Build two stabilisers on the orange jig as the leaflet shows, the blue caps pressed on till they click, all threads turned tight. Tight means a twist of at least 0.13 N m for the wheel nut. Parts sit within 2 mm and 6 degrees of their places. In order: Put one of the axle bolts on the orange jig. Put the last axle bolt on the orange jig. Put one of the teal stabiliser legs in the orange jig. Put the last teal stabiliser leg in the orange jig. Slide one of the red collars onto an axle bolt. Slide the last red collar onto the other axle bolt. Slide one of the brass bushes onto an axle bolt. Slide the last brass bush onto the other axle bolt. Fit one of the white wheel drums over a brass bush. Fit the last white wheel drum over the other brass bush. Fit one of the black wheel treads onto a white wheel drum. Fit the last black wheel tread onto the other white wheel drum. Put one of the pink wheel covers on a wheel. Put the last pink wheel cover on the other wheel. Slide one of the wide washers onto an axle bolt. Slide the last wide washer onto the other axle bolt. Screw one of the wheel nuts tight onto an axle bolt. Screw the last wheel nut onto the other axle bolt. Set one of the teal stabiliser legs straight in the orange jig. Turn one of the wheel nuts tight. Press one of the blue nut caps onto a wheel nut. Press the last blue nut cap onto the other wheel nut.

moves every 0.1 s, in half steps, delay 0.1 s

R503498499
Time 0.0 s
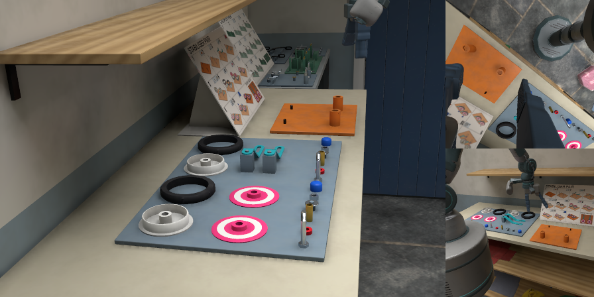C520 R593580633501600499513499401090e638442592

B502504500
B509515500
R502496494 B517530500
B524542500
B527548500
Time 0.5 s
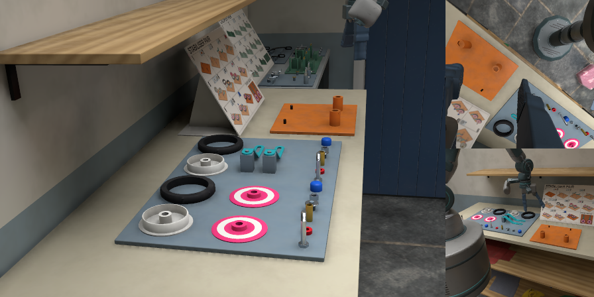C520 R590580626501600499513499401090e635442586

B527546499
B522539499
B515525500
B506511500
hold
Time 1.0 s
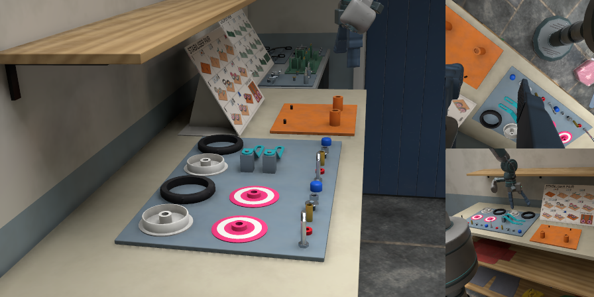C520 R582580605501600499513499401090e626442565

hold
hold
hold
hold
hold
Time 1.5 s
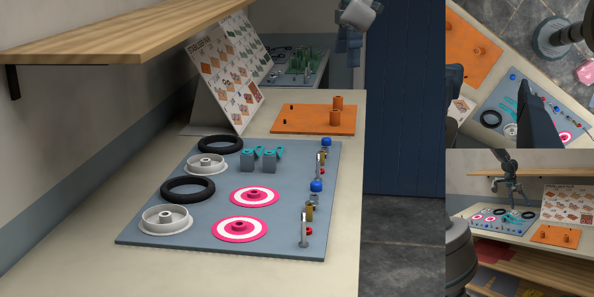C520 R582580606501600499513499401090e626442565

hold
R491506477500504500460
R480518454500508500460
R467530426500512500460
R458536413499514502500
R455540407499514502460
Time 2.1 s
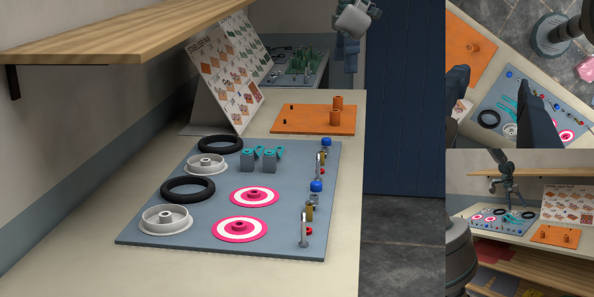C520 R578584598501600499508499400071e623443562

R455540407499514502476
R456542405499516502500
R455542404498516503500
R455542404498516503500
R455542407499516502500
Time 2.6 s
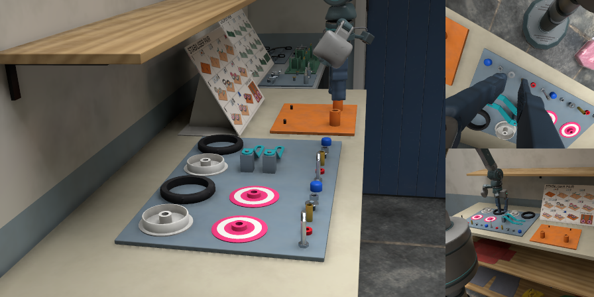C520 R567595575501600499495499400026e610447555

R455544407499516502500
R457546408498514503500
R460546415498514503500
R465544425499512502500
R472538444499510502500
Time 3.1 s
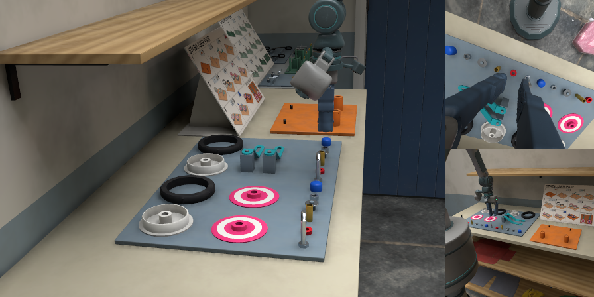C520 R556606553500600499482499402026e596455544

R483528463
R493514481
R500504493
hold
hold
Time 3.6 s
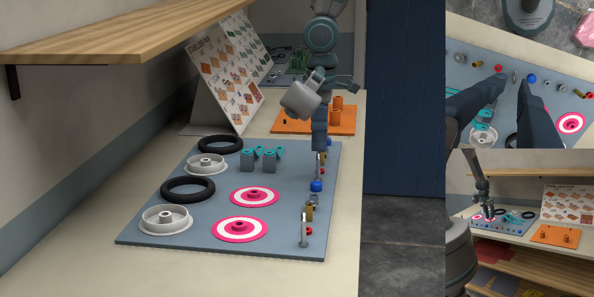C520 R552613544500600499477499403026e590461539

hold
hold
R503496499
hold
hold
hold
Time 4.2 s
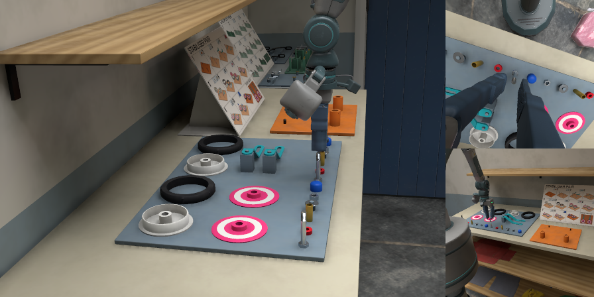C520 R552613544500600499477499403026e590461540

R501514503502510501500
R499532509502516501500
R498546506503514499500
R501546503
R502534501500500500500
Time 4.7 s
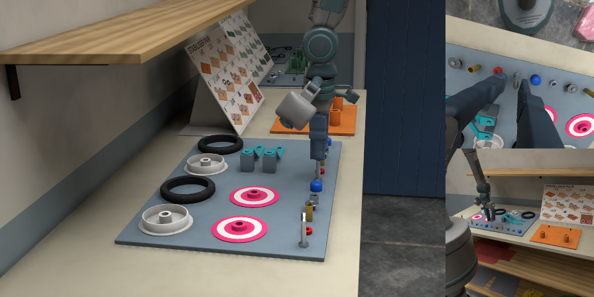C520 R551620546500600500470500405026e587465540

R505520503
R505508503
hold
hold
R501498498500500500474
hold
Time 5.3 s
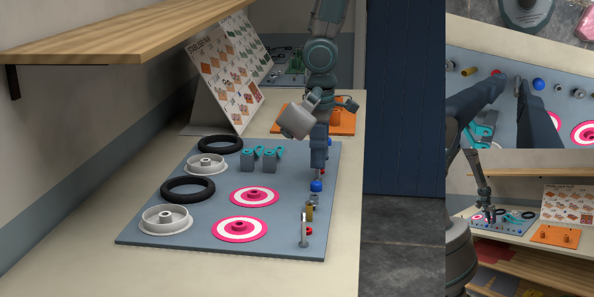C520 R552624546500600500470500405026e584469542

hold
hold
hold
hold
R505474508
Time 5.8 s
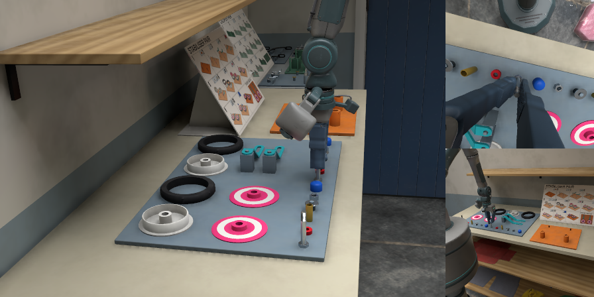C520 R552624546500600500470500405008e583469542

R509450523
R516438556
R525446583
R530460605500498500500
R531470611
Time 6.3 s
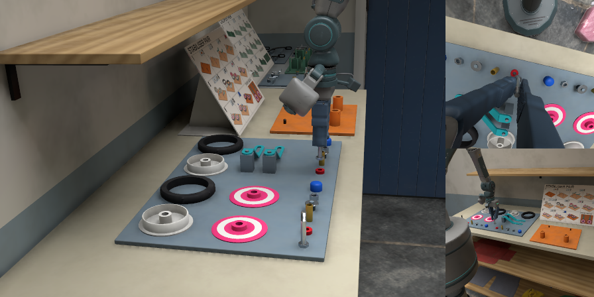C520 R554614556499600499470499405008e591462547

R532476613
R533480612
R533484612503498499500
R532486613
R532488613501498498500
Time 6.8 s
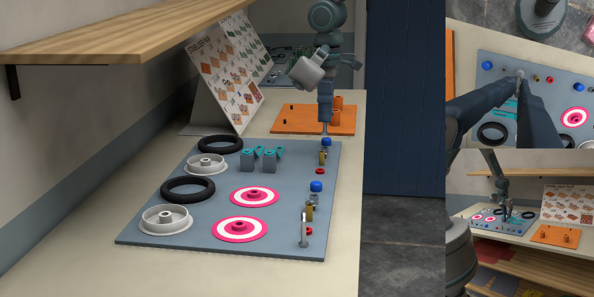C520 R562609587499600499472498404008e600459564

R532490613
R533492612
R533494612
R533494612502498501500
R533496612
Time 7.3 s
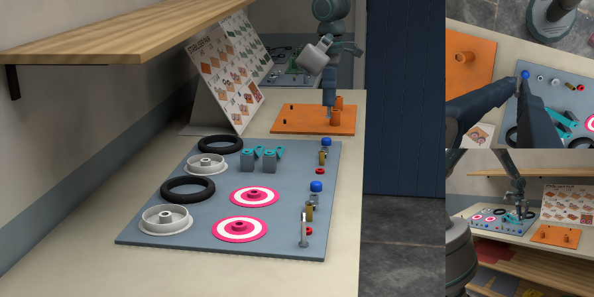C520 R569607615500600498472498404008e608462579

R533496614
R532496613501498498500
R533498612
R533500612
R533502612
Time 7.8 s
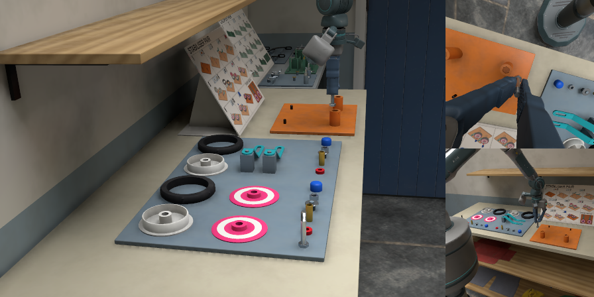C520 R577607644500600497474497403008e615470594

R533502612503498499500
R533504612
R531504611
R530508605
R529510595502498501500
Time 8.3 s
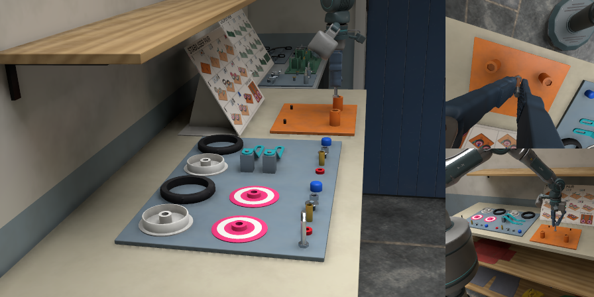C520 R584609672500600497475497403008e620483607

R523512572
R516512549
R509508523
hold
hold
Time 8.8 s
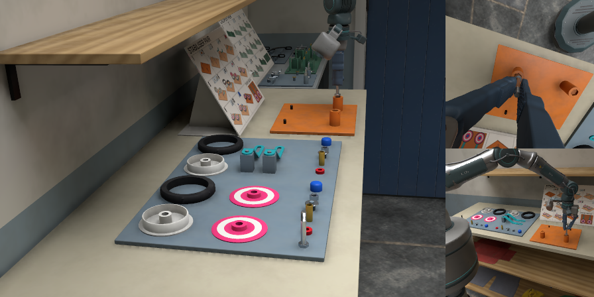C520 R588612687499600497476497403008e624497615

hold
hold
R503498499500504500500
R506498499500508500500
R506498499500508500500
hold
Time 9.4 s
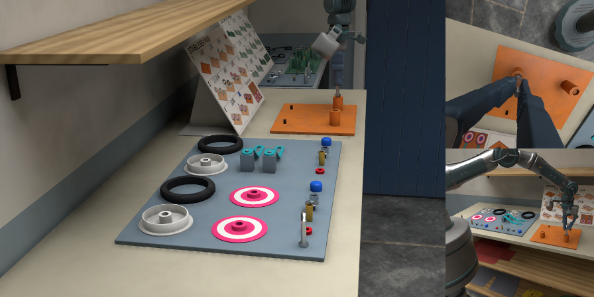C520 R588612687500600498473498404008e624497615

R502500497
R502504497
R502508497
R503508499
hold
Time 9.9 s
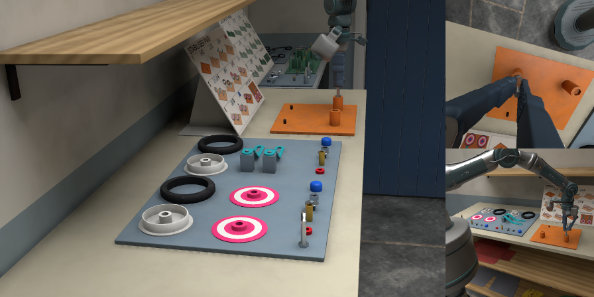C520 R588614687500600498472498404008e624498615

hold
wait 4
R502496497
hold
hold
R502498497500500500518
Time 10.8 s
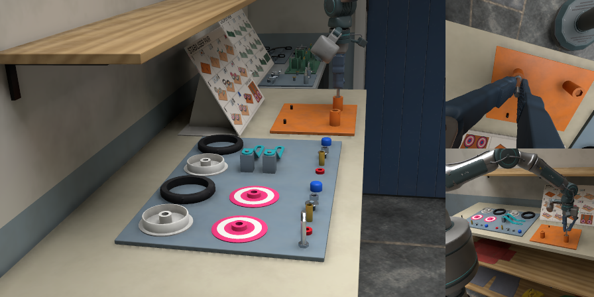C520 R588615687499600498472498404008e624498615

hold
hold
hold
R502490497
R502478494
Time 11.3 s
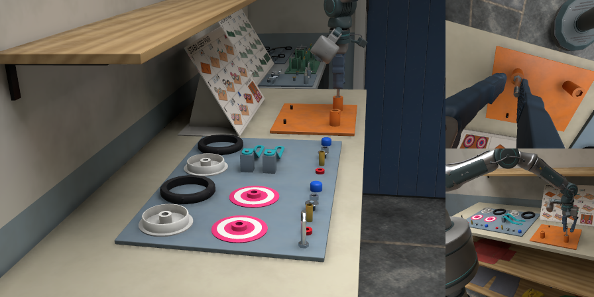C520 R588615687500600498472498404026e624498615

R498462484
R495446471
R488446445
R480464413
R473484390
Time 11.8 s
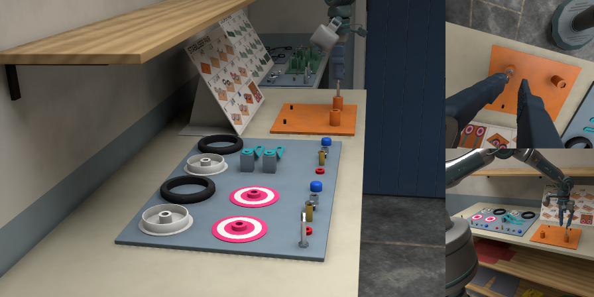C520 R586605679499600498472498404026e623488611

R471492383500498500500
R472494384
R472496384
R472496384
R472496384
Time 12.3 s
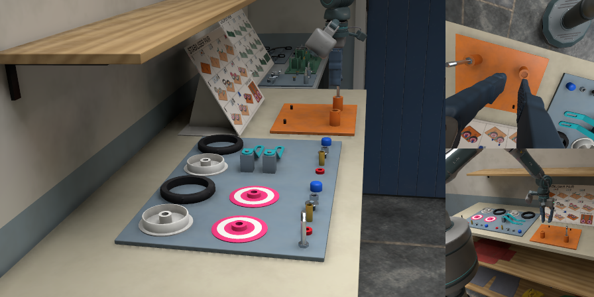C520 R579604650500600499472499404026e618472598

R473498383499498502500
R472498382
R471498383
R472498384
R472500384498498499500
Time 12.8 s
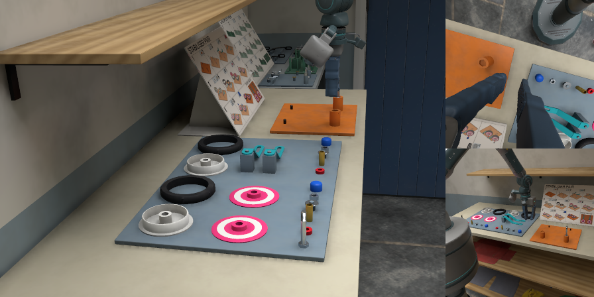C520 R572604621499600499473499404026e612462584

R472498384
R472500384
R473500383
R473500383499498502500
R472500382
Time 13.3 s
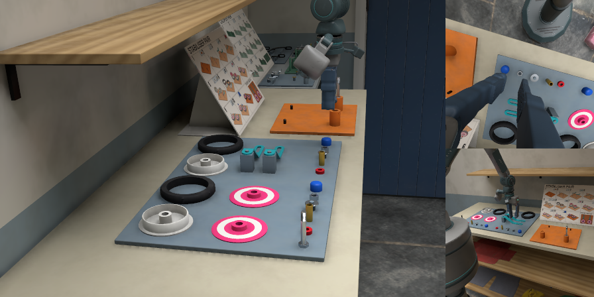C520 R565604593500600500474500403026e605457569

R472500384
R472500384
R473500383497498501500
R472500382
R471502383
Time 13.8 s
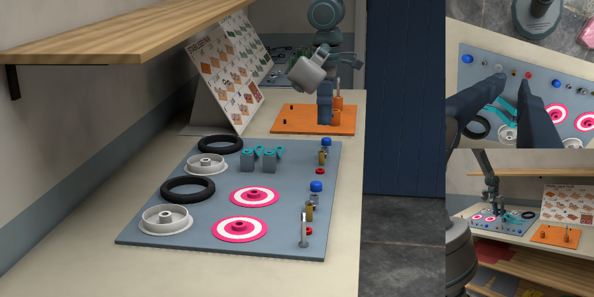C520 R558605567500600500475500403026e599455552

R472502384
R472502384499498502500
R473502383
R473504383
R473504383
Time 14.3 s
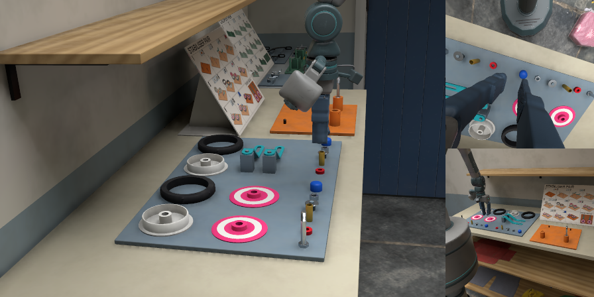C520 R551606538500600500476500403026e594456534

R471502383
R471502383499498502500
R472504384
R472506384
R472506384
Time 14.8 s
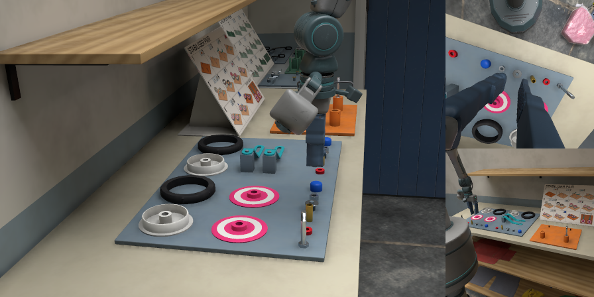C520 R544608509500600501477501403026e591460516

R471508386498498499500
R473508390
R475510396
R480510413
R485510435
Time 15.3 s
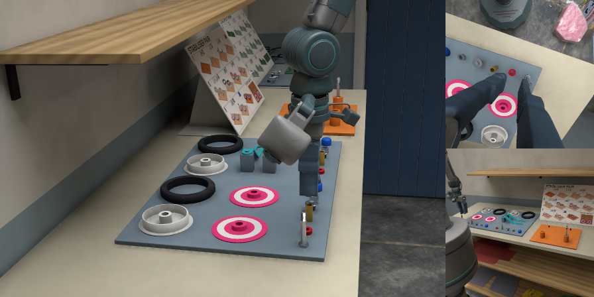C520 R537610479500600501478501403026e589467500

R492508464
R497504486
hold
R501496503499498502500
hold
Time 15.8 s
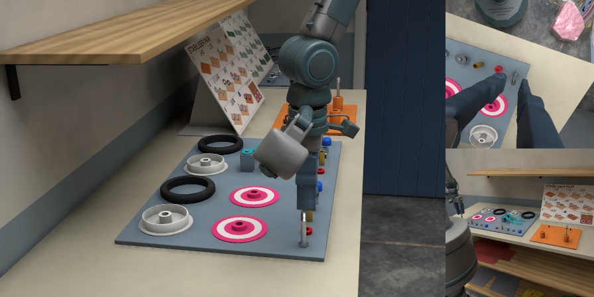C520 R535612472500600500478500402026e588471494

hold
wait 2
R502498504
R501498506
R501498506
hold
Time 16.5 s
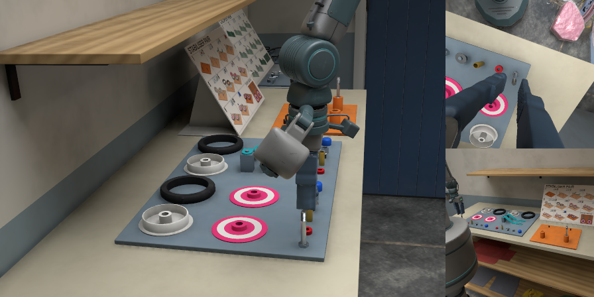C520 R535612472500600500479500402026e588471495

hold
R498516506
R493536510
R493550510
R497546505
R502534504
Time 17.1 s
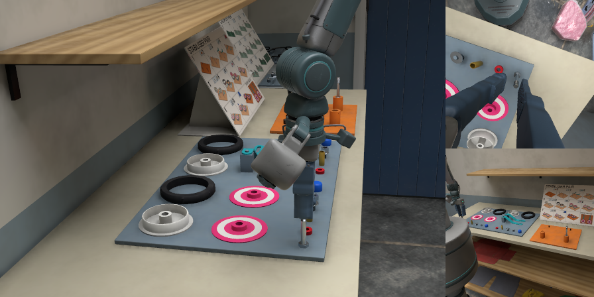C520 R534619473500600500479500402026e585476494

R504520505
R502508504
hold
hold
R502496501499500502474
hold
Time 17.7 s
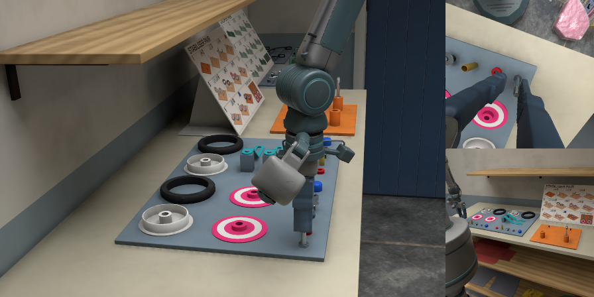C520 R534624474500600500479500402026e583479494

R502498504
hold
hold
R502498501
hold
